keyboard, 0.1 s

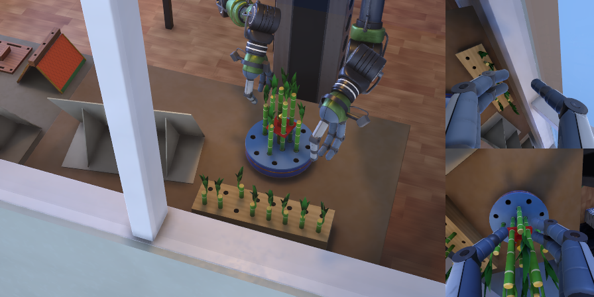R 80 1380 1386, 12 99 -5, 55 -3 83, 34, tips 0 -26 146, 12 25 147, -12 25 147. L 210 1214 1016, -28 84 -47, -61 -53 -59, 34, tips 0 26 145, 12 -24 146, -12 -25 147. Base. Camera 1602, -1 76 65, 100 2 0

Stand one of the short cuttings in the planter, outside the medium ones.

R> a4 r7 w1 L> x1
